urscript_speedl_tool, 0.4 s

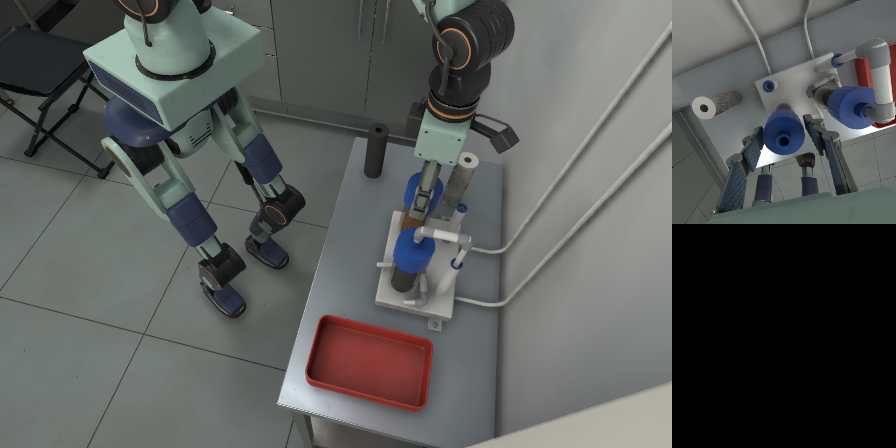R 159 555 424, 1 100 0, -31 0 -95, 68. Base. Camera 709, 2 84 54, 100 -2 0

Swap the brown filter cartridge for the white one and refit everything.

speedl(in_tool([-0.001, 0.000, 0.000, 0.00, 0.00, 0.14]), a=5)
rq_move(204)
set_base([0.000, 0.000, 0.000])
